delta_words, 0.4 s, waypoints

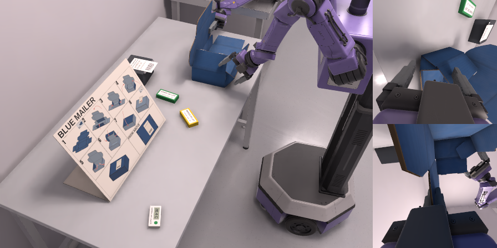R 98 920 1511, -40 0 -92, 91 8 -40, 7. L 179 968 1246, -57 75 34, -65 -66 37, 94. Base. Camera 1060, 0 72 70, 100 0 0

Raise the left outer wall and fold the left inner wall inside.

R left 1 down 2 tipaway 1 close 6 L right 2 down 1 away 3 ccw 3 B500500500
